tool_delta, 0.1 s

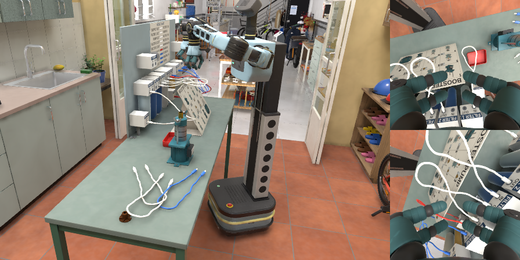R -38 348 1842, 1 100 -2, -96 0 -29, 23, tips 19 -19 109, 19 19 109, -19 20 109, -19 -20 109. L 8 341 1603, 4 100 -2, -42 0 -91, 22, tips 19 19 109, 19 -19 109, -19 -19 109, -19 19 109. Base. Camera 722, 1 40 92, 100 -3 0

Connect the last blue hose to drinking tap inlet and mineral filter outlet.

R536503495499502534499t500500499i500501500m500500500r500500500 L502500500500501500499t500500500i500500500m500500500r500500500 B500500500
